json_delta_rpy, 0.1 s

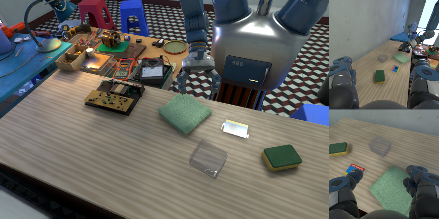R 464 -135 152, 71 30 -63, 35 -94 -5, 81, tips 0 -53 116, 15 51 118, -15 51 118. L 436 336 281, 47 -88 -8, -87 -48 11, 115, tips 0 72 116, 15 -71 117, -15 -71 117. Camera 947 -23 598, -59 -30 -75, -40 92 -5

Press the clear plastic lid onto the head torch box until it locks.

{"right": {"position": {"x": 0.1, "y": 7.4, "z": -2.0}, "rotation": {"roll": -0.1, "pitch": 1.0, "yaw": -0.8}, "grip": 0.71}}
